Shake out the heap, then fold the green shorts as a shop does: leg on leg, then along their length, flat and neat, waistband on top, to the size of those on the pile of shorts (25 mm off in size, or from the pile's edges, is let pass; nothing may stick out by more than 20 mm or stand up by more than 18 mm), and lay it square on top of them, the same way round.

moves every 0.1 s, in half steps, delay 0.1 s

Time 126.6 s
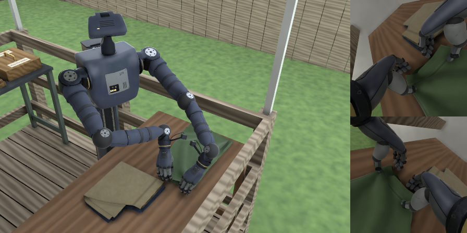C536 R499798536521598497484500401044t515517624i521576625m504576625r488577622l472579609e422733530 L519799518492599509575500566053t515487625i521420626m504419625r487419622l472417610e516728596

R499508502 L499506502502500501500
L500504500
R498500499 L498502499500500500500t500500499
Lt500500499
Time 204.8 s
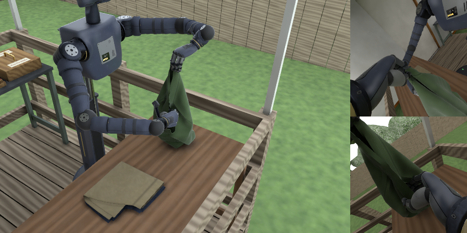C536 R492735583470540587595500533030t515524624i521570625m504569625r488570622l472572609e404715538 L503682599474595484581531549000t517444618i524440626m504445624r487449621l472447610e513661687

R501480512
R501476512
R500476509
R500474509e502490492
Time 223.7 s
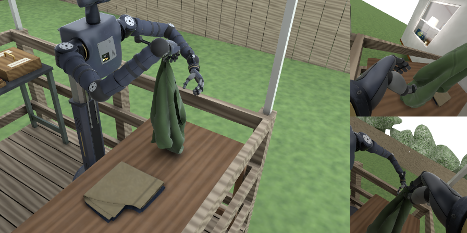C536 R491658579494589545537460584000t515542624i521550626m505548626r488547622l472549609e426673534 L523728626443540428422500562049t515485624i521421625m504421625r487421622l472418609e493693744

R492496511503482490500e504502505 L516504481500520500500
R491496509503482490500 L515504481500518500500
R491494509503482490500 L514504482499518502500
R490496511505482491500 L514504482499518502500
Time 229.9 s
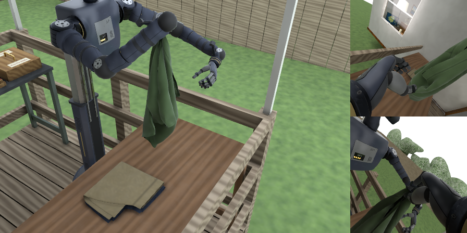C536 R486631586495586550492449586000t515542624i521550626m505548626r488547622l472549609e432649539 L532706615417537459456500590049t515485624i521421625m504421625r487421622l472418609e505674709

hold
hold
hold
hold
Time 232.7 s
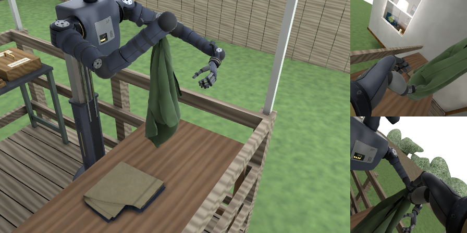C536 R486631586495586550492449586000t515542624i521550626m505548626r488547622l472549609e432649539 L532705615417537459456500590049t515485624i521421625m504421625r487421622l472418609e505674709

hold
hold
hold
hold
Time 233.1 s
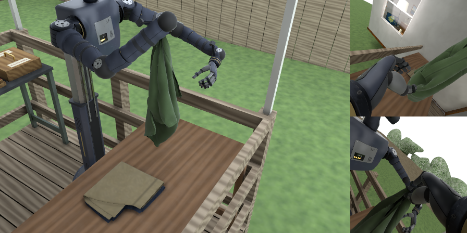C536 R486631586495586550492449586000t515542624i521550626m505548626r488547622l472549609e432649539 L532705615417537459456500590049t515485624i521421625m504421625r487421622l472418609e505674709

hold
hold
hold
hold
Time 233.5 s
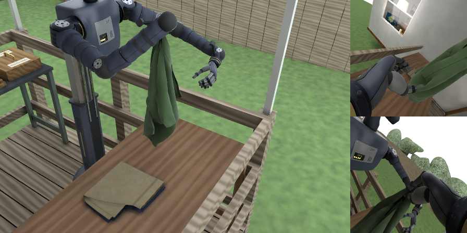C536 R486631586495586550492449586000t515542624i521550626m505548626r488547622l472549609e432649539 L532705615417537459456500590049t515485624i521421625m504421625r487421622l472418609e505674709

hold
hold
hold
hold
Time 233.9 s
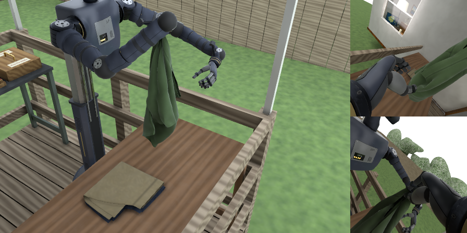C536 R486631586495586550492449586000t515542624i521550626m505548626r488547622l472549609e432649539 L532705615417537459456500590049t515485624i521421625m504421625r487421622l472418609e505674709

hold
hold
hold
hold
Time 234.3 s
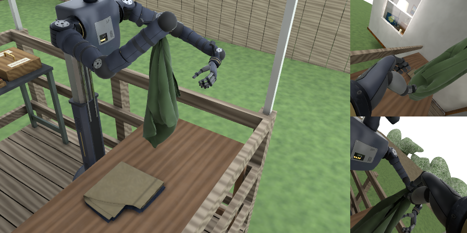C536 R486631586495586550492449586000t515542624i521550626m505548626r488547622l472549609e432649539 L532705615417537459456500590049t515485624i521421625m504421625r487421622l472418609e505674709

hold
hold
hold
hold
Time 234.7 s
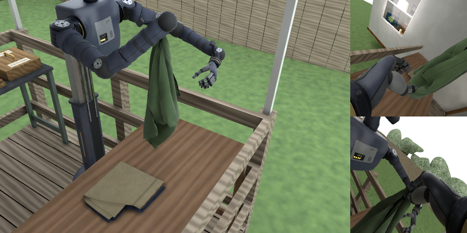C536 R486631586495586550492449586000t515542624i521550626m505548626r488547622l472549609e432649539 L532705615417537459456500590049t515485624i521421625m504421625r487421622l472418609e505674709

hold
hold
hold
hold
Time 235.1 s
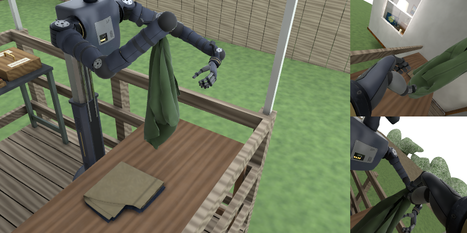C536 R486631586495586550492449586000t515542624i521550626m505548626r488547622l472549609e432649539 L532705615417537459456500590049t515485624i521421625m504421625r487421622l472418609e505674709

hold
hold
hold
hold
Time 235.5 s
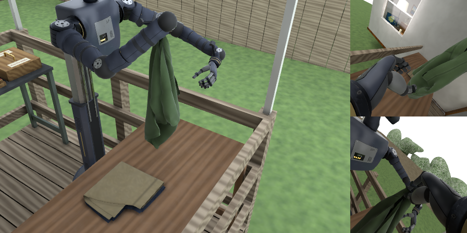C536 R486631586495586550492449586000t515542624i521550626m505548626r488547622l472549609e432649539 L532705615417537459456500590049t515485624i521421625m504421625r487421622l472418609e505674709

hold
hold
hold
hold
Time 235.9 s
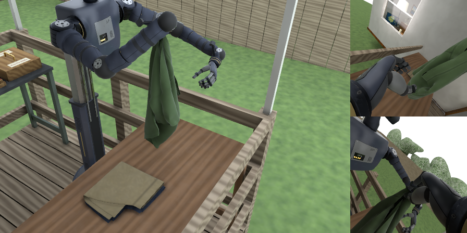C536 R486631586495586550492449586000t515542624i521550626m505548626r488547622l472549609e432649539 L532705615417537459456500590049t515485624i521421625m504421625r487421622l472418609e505674709

hold
hold
hold
hold
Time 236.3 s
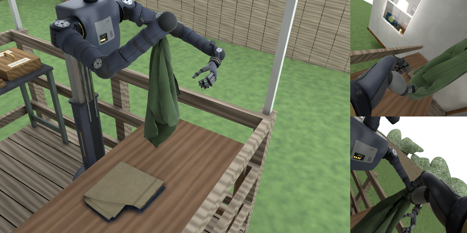C536 R486631586495586550492449586000t515542624i521550626m505548626r488547622l472549609e432649539 L532705615417537459456500590049t515485624i521421625m504421625r487421622l472418609e505674709

hold
hold
hold
hold
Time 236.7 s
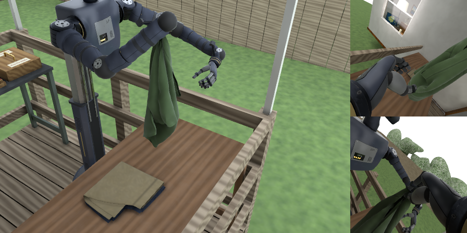C536 R486631586495586550492449586000t515542624i521550626m505548626r488547622l472549609e432649539 L532705615417537459456500590049t515485624i521421625m504421625r487421622l472418609e505674709

hold
hold
hold
hold
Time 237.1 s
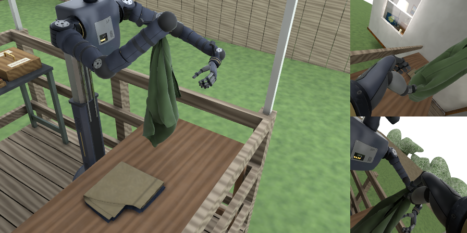C536 R486631586495586550492449586000t515542624i521550626m505548626r488547622l472549609e432649539 L532705615417537459456500590049t515485624i521421625m504421625r487421622l472418609e505674709

hold
hold
hold
hold
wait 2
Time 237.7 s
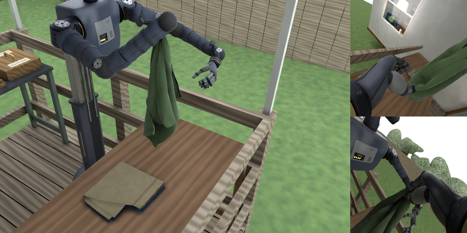C536 R486631586495586550492449586000t515542624i521550626m505548626r488547622l472549609e432649539 L532705615417537459456500590049t515485624i521421625m504421625r487421622l472418609e505674709

hold
hold
hold
hold
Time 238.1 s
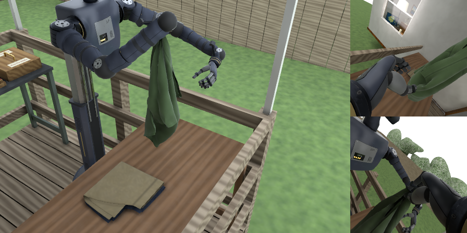C536 R486631586495586550492449586000t515542624i521550626m505548626r488547622l472549609e432649539 L532705615417537459456500590049t515485624i521421625m504421625r487421622l472418609e505674709

hold
hold
hold
hold
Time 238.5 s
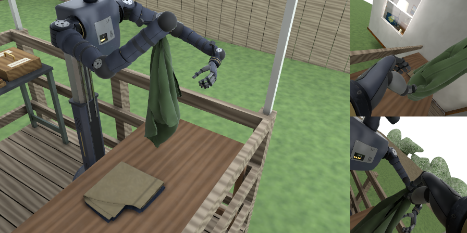C536 R486631586495586550492449586000t515542624i521550626m505548626r488547622l472549609e432649539 L532705615417537459456500590049t515485624i521421625m504421625r487421622l472418609e505674709

hold
hold
hold
hold
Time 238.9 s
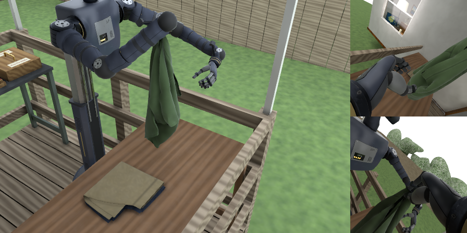C536 R486631586495586550492449586000t515542624i521550626m505548626r488547622l472549609e432649539 L532705615417537459456500590049t515485624i521421625m504421625r487421622l472418609e505674709

hold
hold
hold
hold
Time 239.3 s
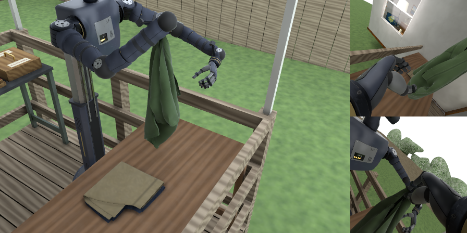C536 R486631586495586550492449586000t515542624i521550626m505548626r488547622l472549609e432649539 L532705615417537459456500590049t515485624i521421625m504421625r487421622l472418609e505674709

hold
hold
hold
hold
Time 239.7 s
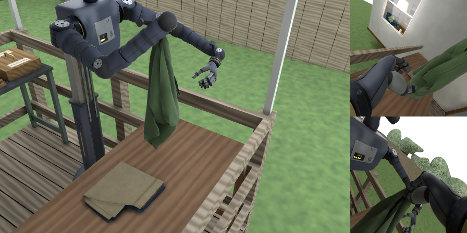C536 R486631586495586550492449586000t515542624i521550626m505548626r488547622l472549609e432649539 L532705615417537459456500590049t515485624i521421625m504421625r487421622l472418609e505674709

hold
hold
hold
hold
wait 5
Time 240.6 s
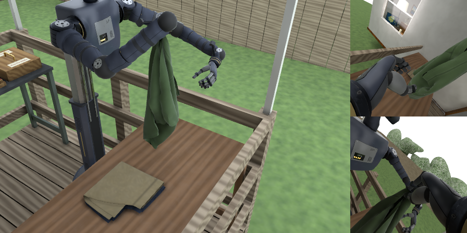C536 R486631586495586550492449586000t515542624i521550626m505548626r488547622l472549609e432649539 L532705615417537459456500590049t515485624i521421625m504421625r487421622l472418609e505674709

hold
hold
hold
hold
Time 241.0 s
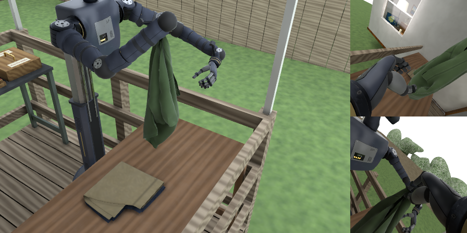C536 R486631586495586550492449586000t515542624i521550626m505548626r488547622l472549609e432649539 L532705615417537459456500590049t515485624i521421625m504421625r487421622l472418609e505674709

hold
hold
hold
hold
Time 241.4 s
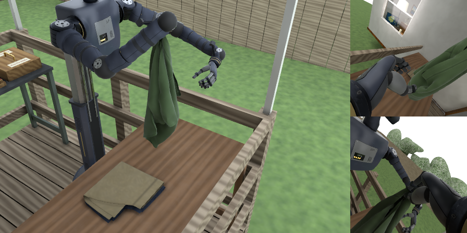C536 R486631586495586550492449586000t515542624i521550626m505548626r488547622l472549609e432649539 L532705615417537459456500590049t515485624i521421625m504421625r487421622l472418609e505674709

hold
hold
hold
hold
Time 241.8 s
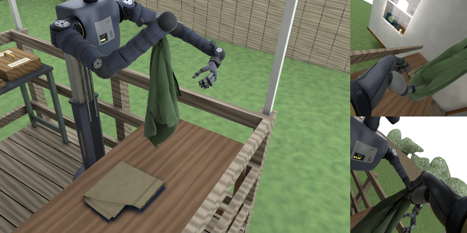C536 R486631586495586550492449586000t515542624i521550626m505548626r488547622l472549609e432649539 L532705615417537459456500590049t515485624i521421625m504421625r487421622l472418609e505674709

hold
hold
hold
hold
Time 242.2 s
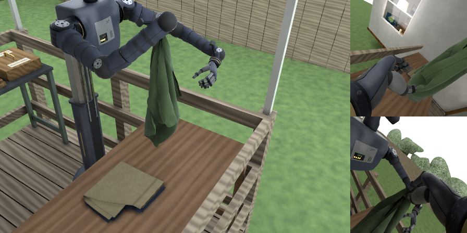C536 R486631586495586550492449586000t515542624i521550626m505548626r488547622l472549609e432649539 L532705615417537459456500590049t515485624i521421625m504421625r487421622l472418609e505674709

hold
hold
hold
hold
R495496504 L497500501m500499500
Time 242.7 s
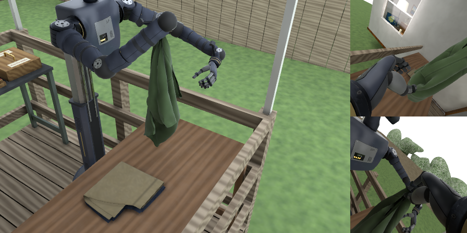C536 R486631586495586550492449586000t515542624i521550626m505548626r488547622l472549609e432649539 L532705615417537459456500590049t515485624i521421625m504421625r487421622l472418609e505674709

R494496508498498499500 L496502500
R493496510498496499500 L496502500
R492496511500496500500 L496504500500502500500t500501500i500499500r500499500l500499500
R492498511500496500500 L496504500
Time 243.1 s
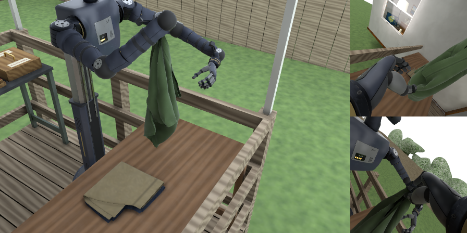C536 R484631587494587550491450586000t515542624i521550626m505548626r488547622l472549609e432650539 L531707615416537460457500590050t515486624i521421625m504420625r487420622l472418609e505675708

R492498511501496498500 L496506498499502502500
R489496512500496500500 L496506498499504502500
R488496514500496500500 L496506500m500499500
R487496516500496500500 L494506499500502500500
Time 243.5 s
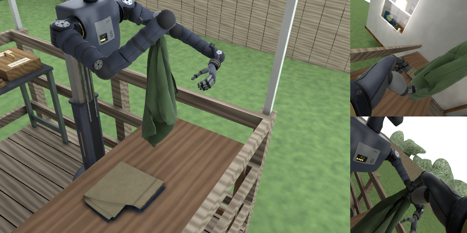C536 R482631590493587549488450586000t515542624i521550626m505548626r488547622l472549609e432651540 L531708615415536461459500591051t515486624i521420625m504420625r487420622l472418609e505676707

R489498517500494500500 L494508499500502500500t500501500
R489496517500494500500 L494508499500504500500
R489498517500494500500 L494508499500504500500i500499500r500499500l500499500
R487498516500494500500 L494508499500504500500
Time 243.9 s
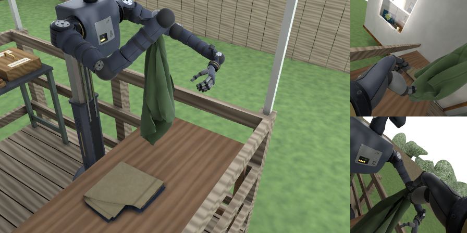C536 R480632594491587549485450585000t515542624i521550626m505548626r488547622l472549609e433652540 L529711614414536463461500592052t515487624i521420625m504420625r487420622l472417609e504677705

R487498516500494500500 L494510499499504502500m500499500
R487496516501494498500 L491510500499504502500
R487498516500494500500 L491510500t500501500i500499500r500499500l500499500
R488498514500494500500 L494510499500504500500
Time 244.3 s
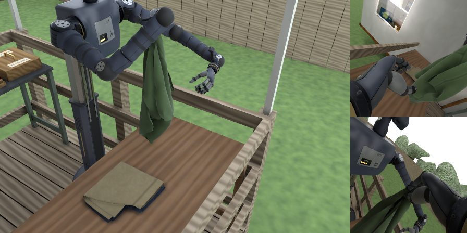C536 R477632597489587549481450585000t515542624i521550626m505548626r488547622l472549609e434653541 L528713614413535466463500593053t515487624i521419625m504419625r487419622l472416609e504678703

R490498515500492500500 L494510499
R491498513500492500500 L492510498499504502500
R491498513500494500500 L492512498499504502500t500501500m500499500
R490498511500494500500 L492510498500504500500
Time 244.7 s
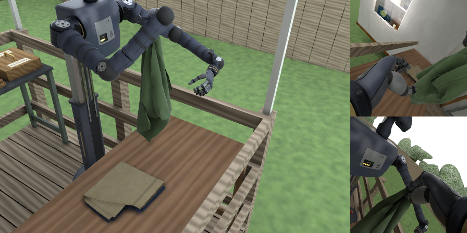C536 R475632600487587548477450584000t515542624i521550626m505548626r488547622l472549609e435654543 L527716614412534468466500594054t515488624i521419625m504419625r487418622l472416609e503679700

R490498511500492500500 L491510500500504500500i500499500r501499500l500499500
R493500510 L491510500
R494500508500496500500 L492510498499502502500t500501500m500499500
R494502508 L492510498499502502500r500499500
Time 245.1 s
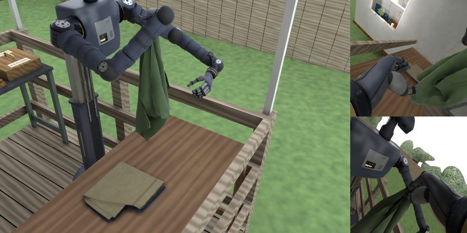C536 R474633602485587547474450583000t515542624i521550626m505548626r488547622l472549609e435655544 L525719614411533470468500595056t515488624i521418625m504418625r488417622l472415609e503681698

R495504506 L492510498i500499500
R493508505500498500500 L492510498500504500500
R493510505 L491510500t500501500
R495512504 L492510498500502500500r500499500
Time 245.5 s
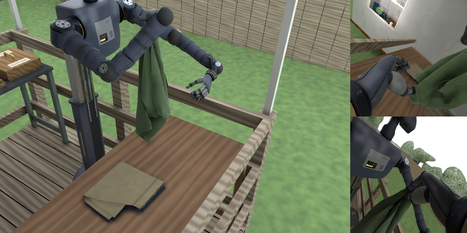C536 R472635604484587547473450582000t515542624i521550626m505548626r488547622l472549609e435657544 L523722613410533472470500595057t515489624i521417625m504417625r488417622l472415609e502682696

R495514504 L493510501499502502500
R495514504 L494508499
R496514503500498500500 L494506499500502500500i500499500m500499500l500499500
R496514503 L492506498500502500500
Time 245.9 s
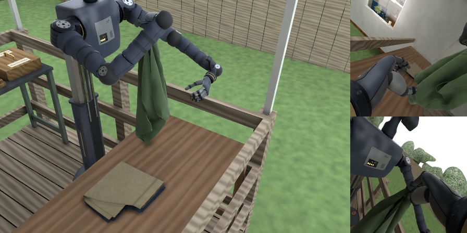C536 R472639604484587547472450582000t515542624i521550626m505548626r488547622l472549609e434660544 L522724613409532473471500596058t515490624i521417625m504417625r488416622l472414609e501683694

R496514503 L494506499
R497512501 L496506500500502500500
R497512501e492506494 L496504500t500501500r500499500
R499510502 L494504499499502502500
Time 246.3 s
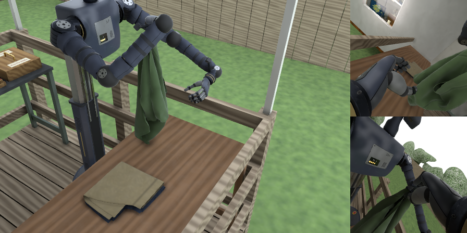C536 R471643605484587547472450582000t515542624i521550626m505548626r488547622l472549609e433662543 L521726613409532474473500596059t515490624i521416625m504416625r488416622l472414609e501684693

R499508502 L496504500
R497508501 L496502500
R497506501 L496502500
R500502500
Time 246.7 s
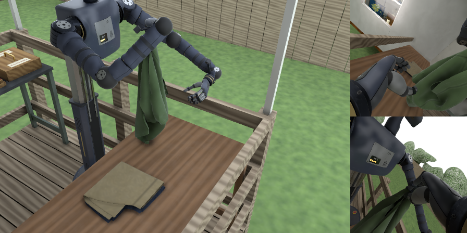C536 R471645605484587547472450582000t515542624i521550626m505548626r488547622l472549609e432664543 L520727613408531474473500596059t515490624i521416625m504416625r488415622l472414609e500684692

R500498500
hold
hold
hold
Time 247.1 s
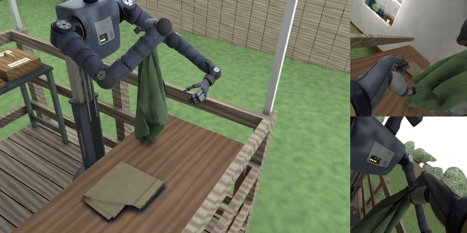C536 R471645605484587547472450582000t515542624i521550626m505548626r488547622l472549609e432664543 L520727613408531474473500596059t515490624i521416625m504416625r488415621l472414609e500684692

R500496500499498497500
hold
R499496502500500500500
hold
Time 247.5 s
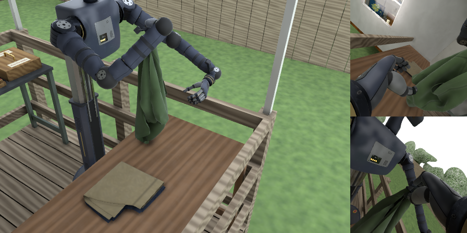C536 R471645605484587547471451582000t515542624i521550626m505548626r488547622l472549609e432664543 L520727613408531474473500596059t515490624i521416625m504416625r488415621l472414609e500684692

hold
hold
hold
hold
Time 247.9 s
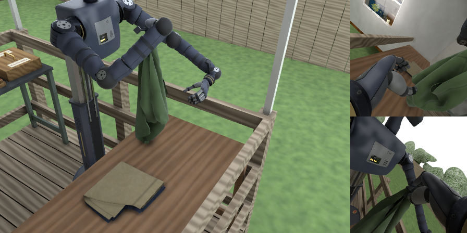C536 R471645605484587547471450582000t515542624i521550626m505548626r488547622l472549609e432664543 L520727613408531474473500596059t515490624i521416625m504416625r488415622l472414609e500684692

hold
hold
R498496499
hold
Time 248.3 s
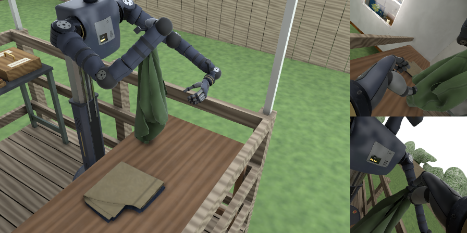C536 R471645605484587547471450582000t515542624i521550626m505548626r488547622l472549609e432664543 L520727613408531474473500596059t515490624i521416625m504416625r488415621l472414609e500684692

hold
hold
hold
hold
hold
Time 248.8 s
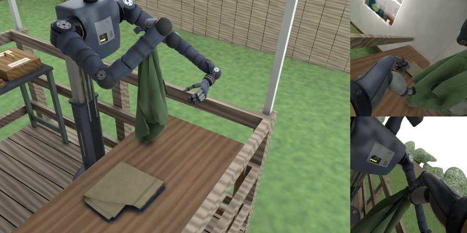C536 R471645605484587547471450582000t515542624i521550626m505548626r488547622l472549609e432664543 L520727613408531474473500596059t515490624i521416625m504416625r488415622l472414609e500684692

hold
hold
hold
hold
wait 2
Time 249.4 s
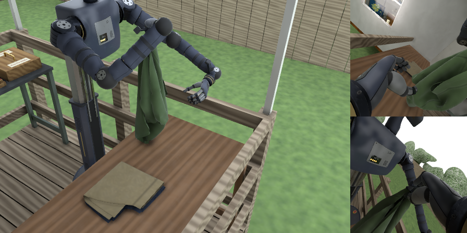C536 R471645605484587547471450582000t515542624i521550626m505548626r488547622l472549609e432664543 L520727613408531474473500596059t515490624i521416625m504416625r488415621l472414609e500684692

hold
hold
hold
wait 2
L494496503500502500500
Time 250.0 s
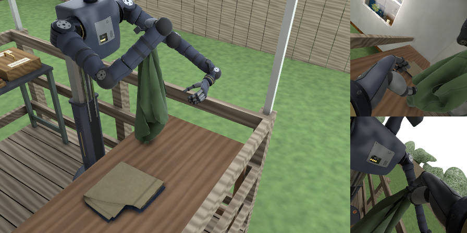C536 R471645605484587547471450582000t515542624i521550626m505548626r488547622l472549609e432664543 L520727613408531474473500596059t515490624i521416625m504416625r488415621l472414609e500684692

L488496505501504503500
L483498507500504504500
L478498507500506504500
L476496508500506504500
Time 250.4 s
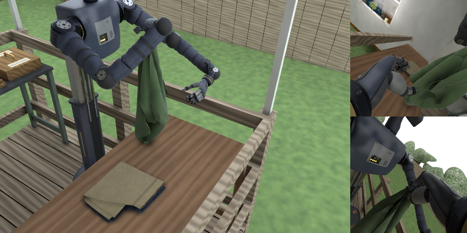C536 R471645605484587547471450582000t515542624i521550626m505548626r488547622l472549609e432664543 L516727614407529478477500597059t515490624i521416625m504416625r488415621l472414609e500685694

L475496509498506504500
L474496511498506504500
L472496510499508506500e487514511
L472496510499508506500
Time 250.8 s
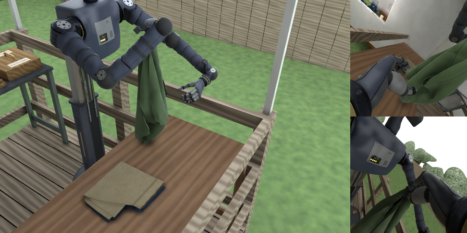C536 R471645605484587547471450582000t515542624i521550626m505548626r488547622l472549609e432664543 L511726617405525482481500598059t515490624i521416625m504416625r488415621l472414609e498687698

L473496508500508504500
L476496508500506504500
L477496509500504504500
L482496509498504504500
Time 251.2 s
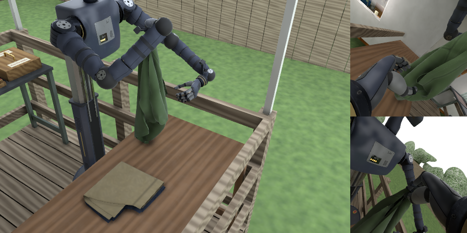C536 R471645605484587547471450582000t515542624i521550626m505548626r488547622l472549609e432664543 L505726619403522487486499599059t515490624i521416625m504416625r488415621l472414609e497689701

L487496504499504502500
L492498503
L497498501
hold
